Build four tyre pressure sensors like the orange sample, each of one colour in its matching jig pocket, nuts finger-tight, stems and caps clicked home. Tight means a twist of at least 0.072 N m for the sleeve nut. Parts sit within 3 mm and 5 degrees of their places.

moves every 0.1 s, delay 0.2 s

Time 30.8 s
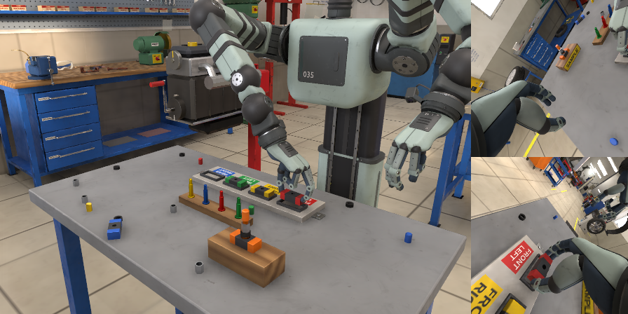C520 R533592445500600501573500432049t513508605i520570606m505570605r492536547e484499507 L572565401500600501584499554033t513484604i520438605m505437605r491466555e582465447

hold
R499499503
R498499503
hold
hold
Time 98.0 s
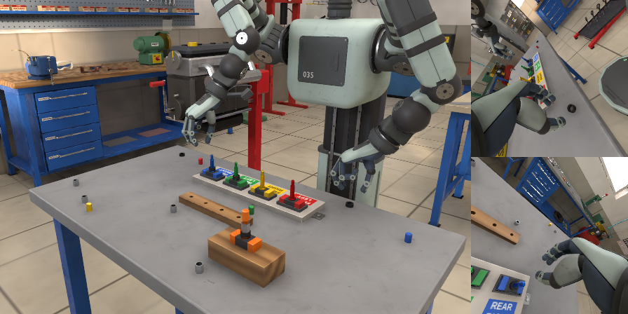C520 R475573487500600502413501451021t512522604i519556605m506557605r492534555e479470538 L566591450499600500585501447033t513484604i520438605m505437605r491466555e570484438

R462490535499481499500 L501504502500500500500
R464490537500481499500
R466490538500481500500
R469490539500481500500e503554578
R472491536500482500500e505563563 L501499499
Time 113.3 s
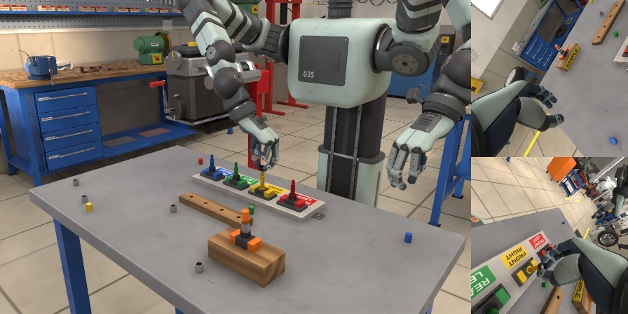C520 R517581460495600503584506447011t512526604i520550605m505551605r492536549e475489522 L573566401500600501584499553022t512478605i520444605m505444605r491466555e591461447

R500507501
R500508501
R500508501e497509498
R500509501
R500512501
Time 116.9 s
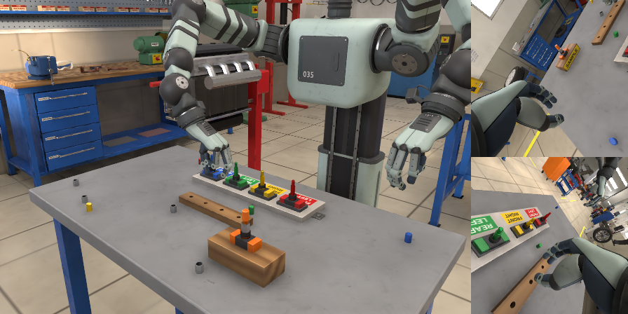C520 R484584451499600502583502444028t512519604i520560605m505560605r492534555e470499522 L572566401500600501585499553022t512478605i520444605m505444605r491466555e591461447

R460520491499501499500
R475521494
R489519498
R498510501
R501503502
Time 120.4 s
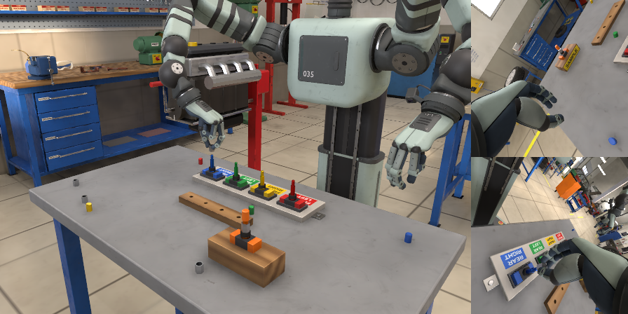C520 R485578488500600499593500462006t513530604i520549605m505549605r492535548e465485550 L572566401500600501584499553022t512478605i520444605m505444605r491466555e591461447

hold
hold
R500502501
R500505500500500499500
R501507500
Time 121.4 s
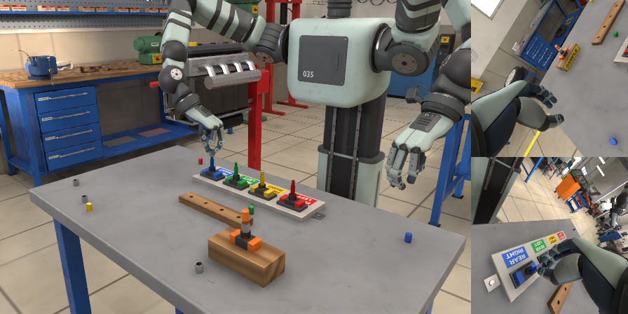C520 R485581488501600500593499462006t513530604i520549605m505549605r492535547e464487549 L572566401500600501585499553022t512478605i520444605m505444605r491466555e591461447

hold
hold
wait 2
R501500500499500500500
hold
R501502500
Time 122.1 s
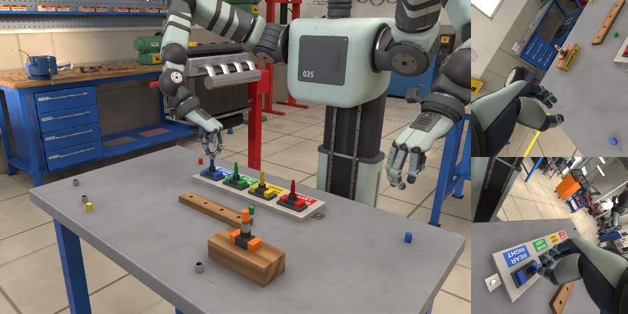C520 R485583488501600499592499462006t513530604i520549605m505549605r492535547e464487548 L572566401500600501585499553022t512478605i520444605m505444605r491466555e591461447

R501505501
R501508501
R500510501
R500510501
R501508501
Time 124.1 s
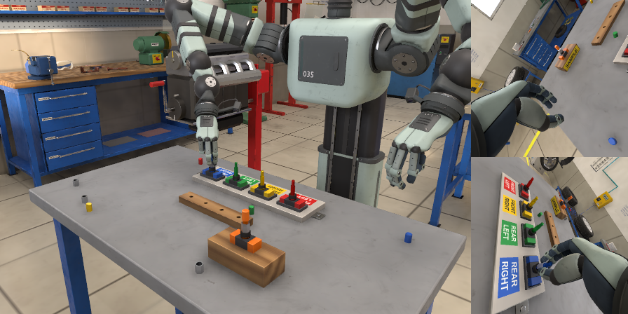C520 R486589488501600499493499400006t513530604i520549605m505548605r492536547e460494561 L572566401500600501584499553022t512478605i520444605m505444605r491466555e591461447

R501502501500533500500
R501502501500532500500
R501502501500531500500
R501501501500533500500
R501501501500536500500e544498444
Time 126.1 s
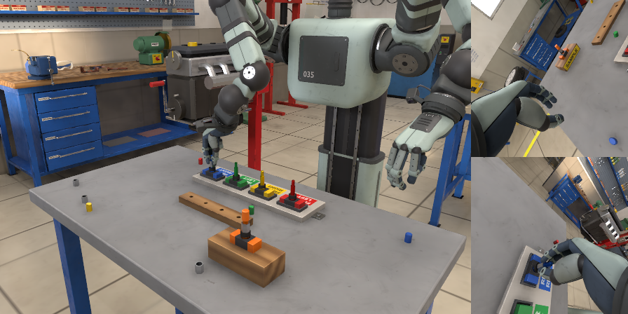C520 R486589488500600499454501589006t513530604i520549605m505549605r491536546e497489503 L572566401500600501585499553022t512478605i520444605m505444605r491466555e591461447

R500500501t500499500i500501500m500501500
R500499500500500500500
R500498500t500499500i500501500m500501500
R500498500500497500500t500499500i500501500m500501500
R501498501500483500500t500496500i500503500m500504500
R501499502500466501500t500497500
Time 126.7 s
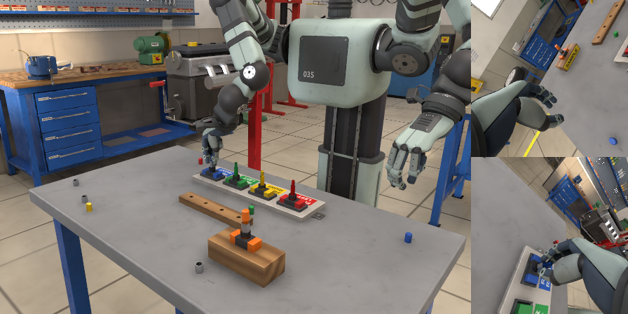C520 R486589487500600499453501588009t513529604i521551605m505550605r491536546e497489502 L572566401500600501584499553022t512478605i520444605m505444605r491466555e591461447

R501499502500454501500i499503499m500504500
R501499502500448501500r501499501
R500499503500447501500t500499500i500501500r501499503
R500500503500446501500t500498500r501498505
R500500502500446500500i500500501r500498505
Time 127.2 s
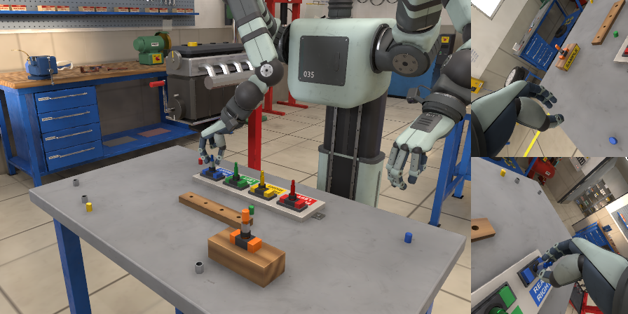C520 R487588487500600499407500538016t513526604i520555604m505555605r491536547e503482503 L573566401500600501584499553022t512478605i520444605m505444605r491466555e591461447

R500500501500447500500r500499505
R500499501500453500500r500499504
R500499502500460500500t500499501r500500503
R500499502500464500500
R500500502500466500500
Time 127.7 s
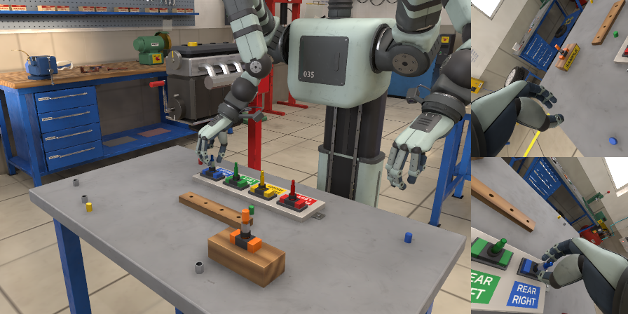C520 R487588488501600500413501451018t512524604i520555605m505555605r492534554e499476510 L572566401500600501585499553022t512478605i520444605m505444605r491466555e591461447

R499500502500468500500
R499500502500468500500
R499500502500467500500e461515557
R500499501499464500500e476509544
R500498500499462500500e487505531
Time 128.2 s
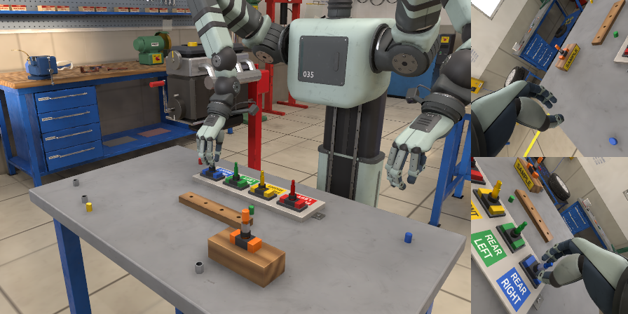C520 R486588488501600500454500411019t512523605i520555605m505555605r492534555e475477533 L572566401500600501585499553022t512478605i520444605m505444605r491466555e591461447

R500499500499458501500
R500500501500452501500
R500500501500447500500
R499499501500445500500
R500499501500445500500
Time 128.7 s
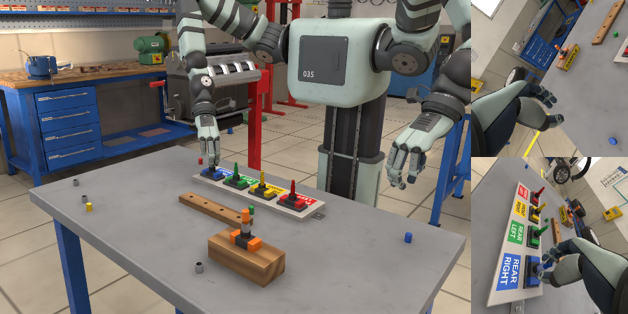C520 R486588488500600499527500404019t512523605i520555605m505555605r492534555e467481550 L572566401500600501584499553022t512478605i520444605m505444605r491466555e591461447

R501499500500446500500
R501500500501446500500
R501500501501446501500
R501499501500446501500
R501499501500446500500
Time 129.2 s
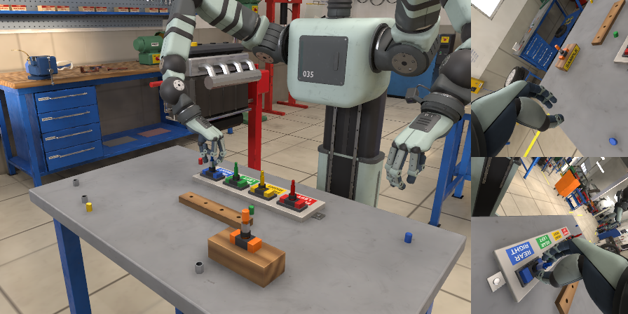C520 R485588488500600499595500469019t512523605i520555605m505555605r492534555e470483537 L572566401500600501584499553022t512478605i520444605m505444605r491466555e591461447

R501500501501446500500
R501500500501447501500
R501499500500450501500
R501499500500453500500
R501499501500466500500
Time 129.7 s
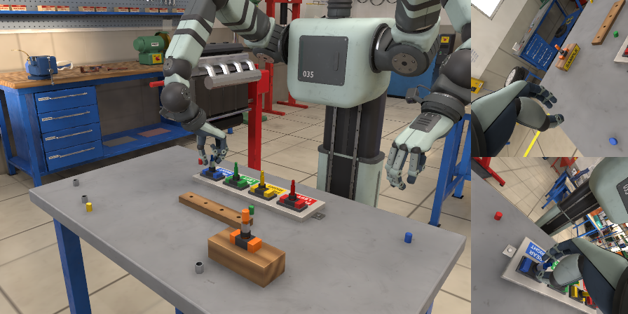C520 R485588488500600499574500567019t512523605i520555605m505555605r492534555e492484508 L572566401500600501584499553022t512478605i520444605m505444605r491466555e591461447

R500500501500485500500
R499500502
R499500502500500500500
hold
Rt500502500i500499500
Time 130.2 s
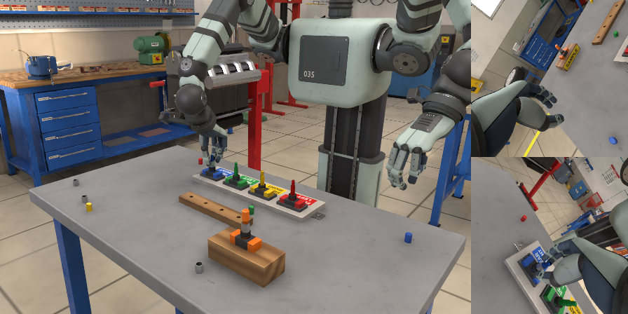C520 R485588487501600500551500586019t512523605i520555605m505555605r492534555e502485502 L572566401500600501585499553022t512478605i520444605m505444605r491466555e591461447

Rt500505500i500496500m500497500
R500499502t500506500i500494500m500495500
hold
Rt500502500i500499500m501500500
Rt501506498i499497499m500499499
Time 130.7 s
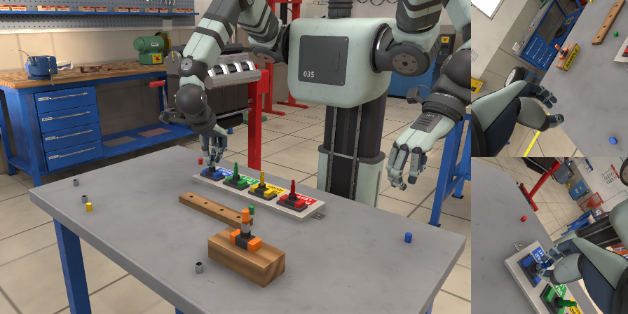C520 R486588487500600500551500586011t512528605i520551606m505552605r492534555e502485502 L573566401500600501584499553022t512478605i520444605m505444605r491466555e591461447

Rt501507498m500498499r500500498
R500501501500505500500t501505498m500498499
R500502502500512500500t500505499i499496499m500497500r500500497
R500502502500526500500t501506498i499495498m500497499
R500502503500542500500t501507498m500496499r500500498
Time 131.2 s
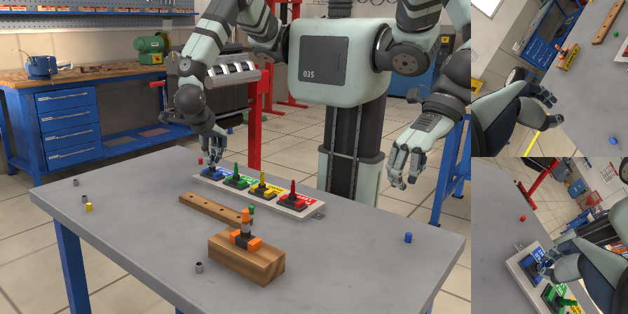C520 R486588487500600500555500584008t513530604i520550606m505551605r492534553e501485502 L573566401500600501585499553022t512478605i520444605m505444605r491466555e591461447

R499501503500553499500t501508497i499494498r500500498e444501545
R499501503499556499500t501509497r500500498
R500501502499556500500t502510497m500496498r500500498
R501501502500556500500m500495498r500500498
R501501502500557500500r500501498e472500552
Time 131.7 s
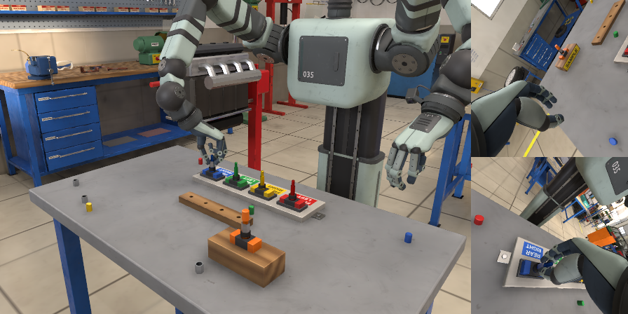C520 R485589488501600500598500519006t511531604i520549605m505551605r492534550e480485519 L572566401500600501585499553022t512478605i520444605m505444605r491466555e591461447

R501501502500557500500
R501501502500556500500
R501501501500556500500r500501499
R501501501500557500500
R502501501500557500500
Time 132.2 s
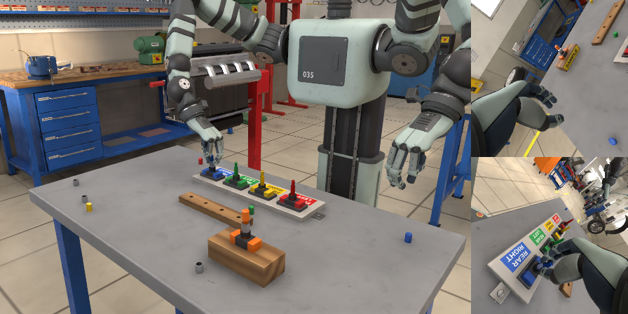C520 R486589488500600500561500421006t512531604i520549605m506550605r492535548e467483547 L572565401500600501585499553022t512478605i520444605m505444605r491466555e591461447

R501501501500553500500
R501501501500547500500e505497484
R501502501500543501500
R501502501500539501500
R501502501500534501500e533487446
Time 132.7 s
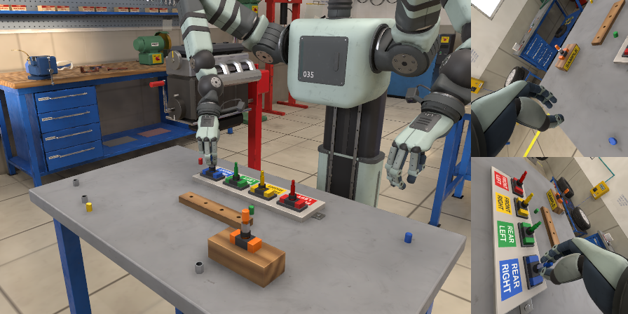C520 R486589488501600500476500403006t512531604i520549605m506550605r492536547e469480544 L572565401500600501584499553022t512478605i520444605m505444605r491466555e591461447

R501502501500532500500
R501501501500532500500
R501501501501534500500
R500501500500535501500e545505456
R500501500500538501500
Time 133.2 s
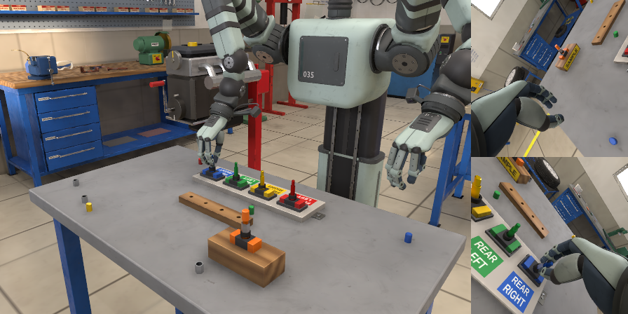C520 R486589488501600500431501428006t512531604i520549605m506551605r492536547e485475522 L572566401500600501584499553022t512478605i520444605m505444605r491466555e591461447

R500502501500545501500
R500502500500552501500t504510497m499494497e516515479
R500501500500556500500e500520486
R500501501500557500500
R500501501500557500500
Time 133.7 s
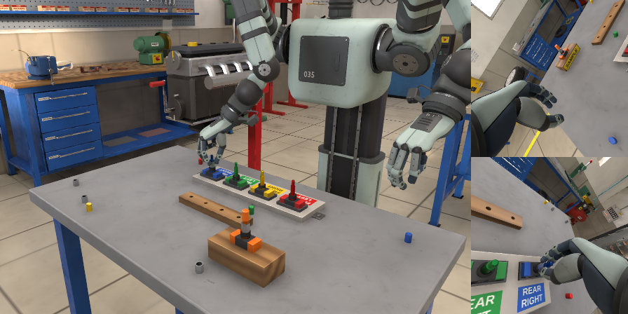C520 R486589487501600500400501508006t512531604i520549605m505550605r492536547e502480505 L573566401500600501584499554022t512478605i520444605m505444605r491466555e591461447

R500501501500555500500
R500502501500552499500
R500502501500544499500
R500501501500526499500
R500501502500510500500
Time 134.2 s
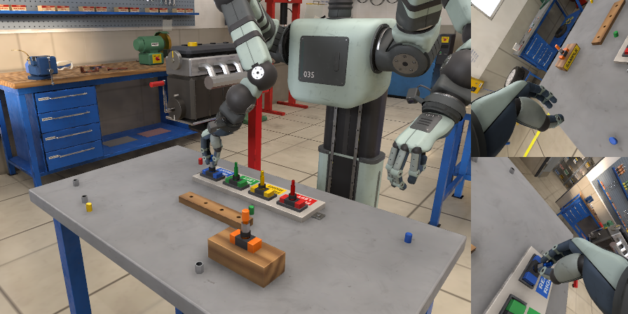C520 R486589487500600500441500581005t513531604i520549605m505550604r492536547e499487502 L573566401500600501585499553022t512478605i520444605m505444605r491466555e591461447

Rt502509497m500496498
hold
Rt501507498i499496499m500497499
Rt500502500i500499500m500499500
Rt500499500i500501500m500501500
hold
R501500501t500499500i500501500m500501500
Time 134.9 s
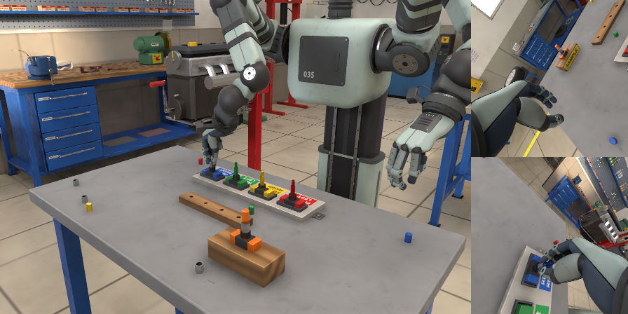C520 R486589487500600500454500589007t513530604i520549605m504550604r492536547e497489502 L573566401500600501584499553022t512478605i520444605m505444605r491466555e591461447

Rt500499500i500501500m500502500
Rt500497500i500504500m500504500
Rt500497500i500504500m500505500
R500500502i499504500
Rt500497500m500501500r500500501
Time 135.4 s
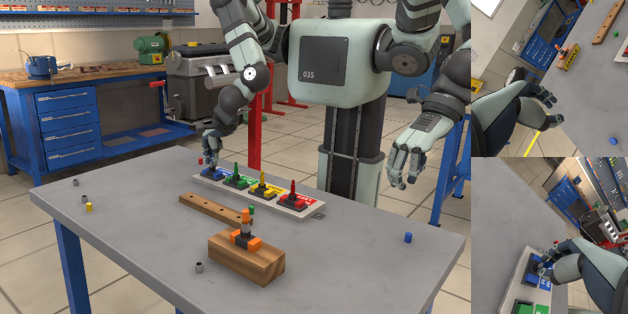C520 R486589487500600500454500589012t512528604i520553605m504553604r492536547e497489502 L572566401500600501585499553022t512478605i520444605m505444605r491466555e591461447

Ri500501500m500499501r500499504
R500499501m501499501r500498505
R500498501t500499500r500498505
R500497501t500499500r500499504
R500497502500496500500r500500503
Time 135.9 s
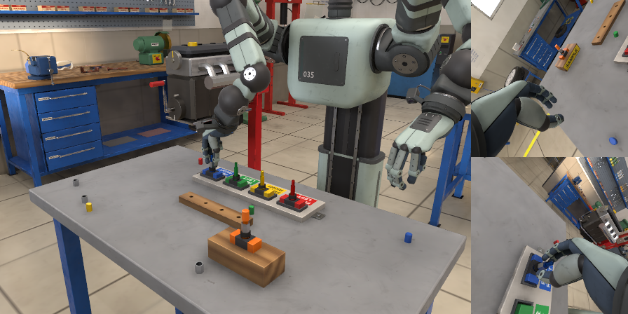C520 R486589487500600500454500589018t512525604i520555605m505555605r492534551e497489502 L572566401500600501585499553022t512478605i520444605m505444605r491466555e591461447

R500498502500481500500
R501499502500465500500
R501500502500454500500
R501500502500449500500
R500500502500447500500
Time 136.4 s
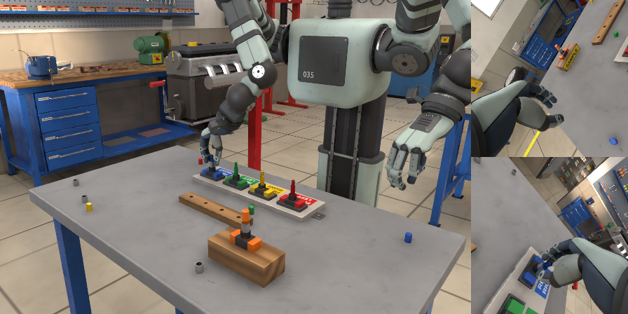C520 R486588487501600500421500562018t512524604i520555605m505555605r492534555e501484503 L572566401500600501585499553022t512478605i520444605m505444605r491466555e591461447

R500499502500446500500
R500500502500447500500
R500500502500448500500
R500499502499454500500
R500499502499460500500
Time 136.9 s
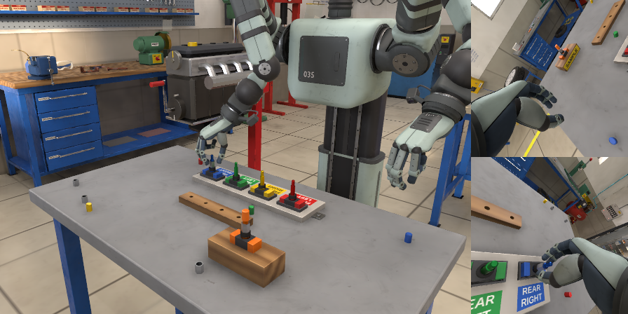C520 R487589488501600501402501480018t512524604i520555605m505555605r492534555e503478506 L572566401500600501585499553022t512478605i520444605m505444605r491466555e591461447

R500500502500463500500
R500500502500465500500
R499499502500467500500
R499499502500468500500
R499500501500466500500e461514558
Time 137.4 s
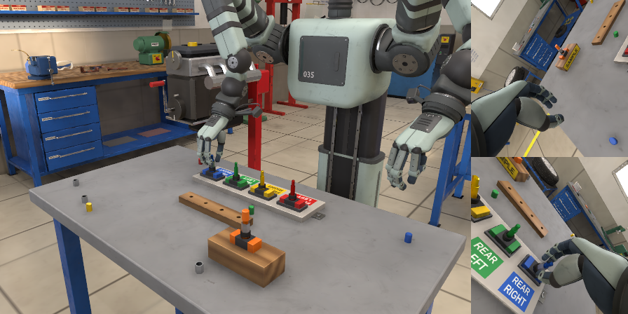C520 R486588488501600501441501419018t512524604i520555605m505555605r492534555e480476528 L572566401500600501585499553022t512478605i520444605m505444605r491466555e591461447

R500500501499464499500e477509543
R500499500499461500500
R500498500499456500500
R500499501500450500500
R499499501500446500500
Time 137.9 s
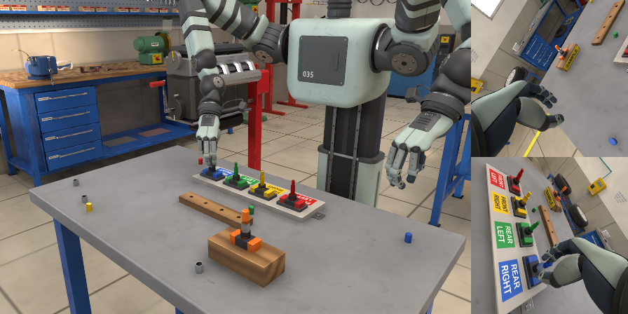C520 R486588488500600500503500400018t512524604i520555605m505555605r492534555e467481549 L572566401500600501585499553022t512478605i520444605m505444605r491466555e591461447

R500500501500446500500
R500500501500446500500
R500500501500446500500
R501500501501446500500
R501499500501447500500
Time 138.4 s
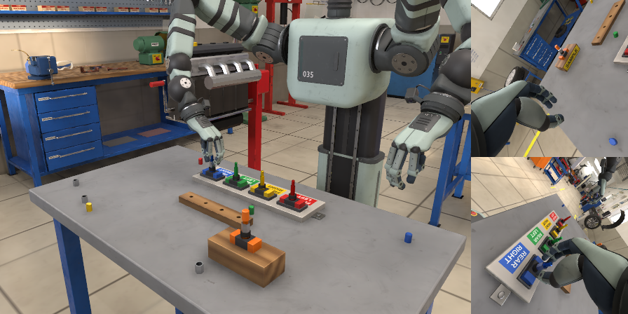C520 R485588488500600500578499437018t512524604i520555605m505555605r492534555e467483545 L572566401500600501585499553022t512478605i520444605m505444605r491466555e591461447

R501499500500446500500
R501500500500447500500
R501500501500447500500
R501499500500447500500
R501499500500451501500
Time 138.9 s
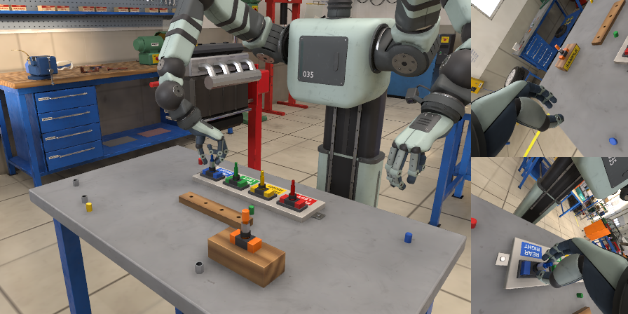C520 R485589488501600500593500538018t512524604i520555605m505555605r492534555e482485517 L572566401500600501584499553022t512478605i520444605m505444605r491466555e591461447

R501499501500457501500
R501499501500472500500
hold
R499500502
hold
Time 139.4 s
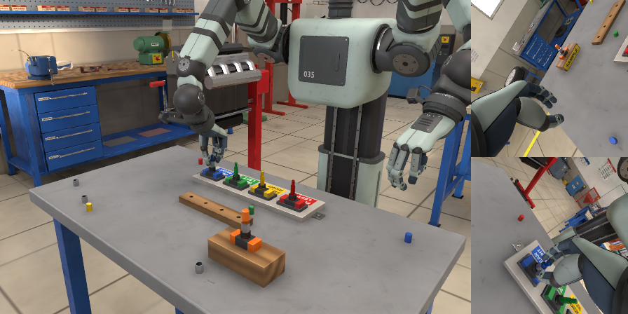C520 R486588487501600500554500584018t512524604i520555605m505555605r492534555e500485503 L573566401500600501584499554022t512478605i520444605m505444605r491466555e591461447

hold
hold
hold
R501500502
hold
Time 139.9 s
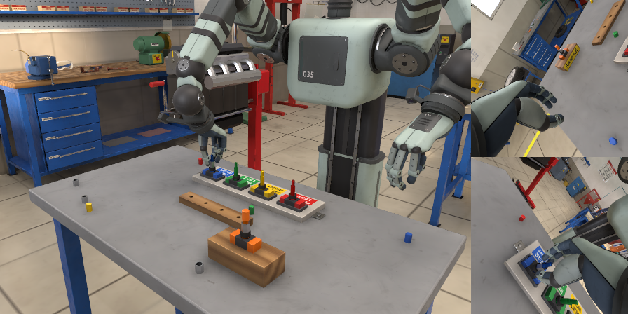C520 R485588487501600500554500584018t512524604i520555605m505555605r492534555e500485503 L572566401500600501585499553022t512478605i520444605m505444605r491466555e591461447

hold
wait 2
R500499501t500503500i500496500m500497500
Rt500505500i500494500m500495500
Rm500495500
Ri500497500m500498500
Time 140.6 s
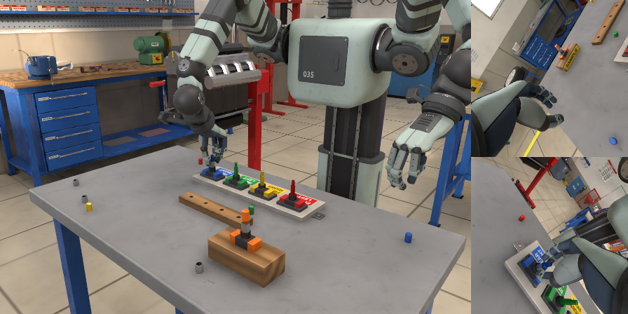C520 R486588488501600500555500584016t512525604i520554606m505554605r492534555e500485503 L572566401500600501585499553022t512478605i520444605m505444605r491466555e591461447

Rt501504499i499497499m500498499
R499499501500501500500t501508497i499496498m500496498r500500498
R499500501500507500500t501511497i499494498m500495498
R500502502500517500500r500500497
R500502503500532500500t501509497
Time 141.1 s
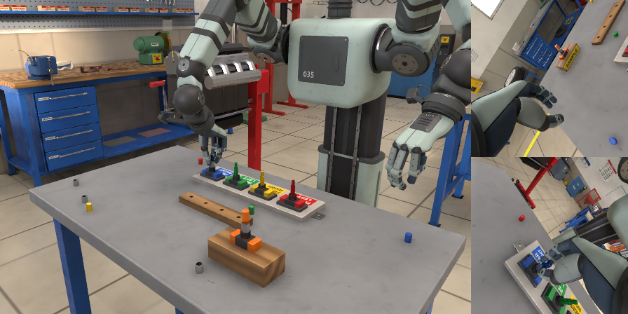C520 R485588487501600500556500583008t512529604i520549605m505550605r492534554e499485503 L573566401500600501585499553022t512478605i520444605m505444605r491466555e591461447

R499501503500546500500t502509497i499494498m499494498r500500498
R499501503500554500500r500500498e449501546
R500501503500556500500r500500498
R500501503500555500500
R501501502499556500500r500500498
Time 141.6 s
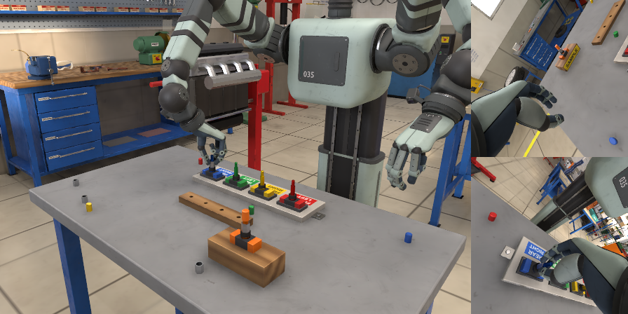C520 R485589488500600500596500527005t512531604i521549605m505549605r492534551e477485522 L572566401500600501585499553022t512478605i520444605m505444605r491466555e591461447

R501501502499556500500e476499550
R501500502500556500500
R501501502500556500500r500501499
R502501501500556500500
R502501501500555500500
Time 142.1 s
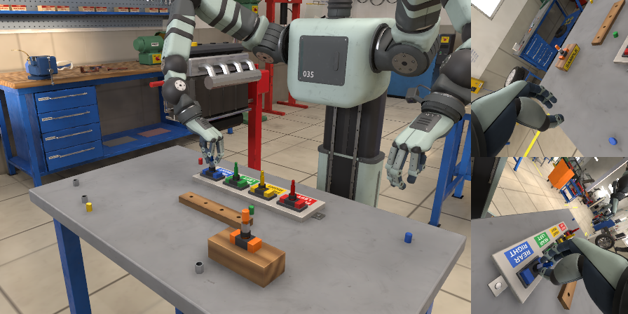C520 R485589488501600500575500433005t512531604i521548605m505549605r492534549e467483546 L572565401500600501585499553022t512478605i520444605m505444605r491466555e591461447

R502501501500554500500r500501499
R501501501500549501500e505496489
R501501501500543501500e508495478
R501501501501539501500
R501502501501536500500
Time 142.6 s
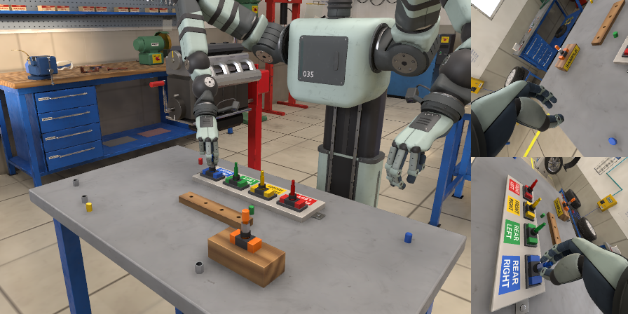C520 R486589488501600500498500400005t512531604i521548605m505548605r492535547e467481549 L572566401500600501584499553022t512478605i520444605m505444605r491466555e591461447

R501502500501533501500e537487443
R502501500500531501500
R501501500500532501500
R501501500500534501500
R501501500500536501500e543506459
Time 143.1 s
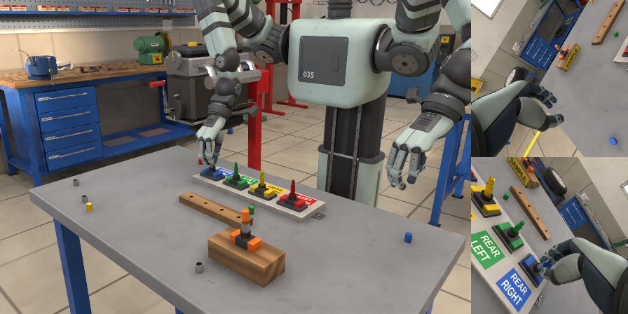C520 R486589488501600500440501420005t512531604i521548605m505548605r492536547e481475526 L572566401500600501584499553022t512478605i520444605m505444605r491466555e591461447

R500501500500540501500
R500501500500548500500
R500501500500554500500e512516482
R500501500501556500500e497521487
R500502501501557500500
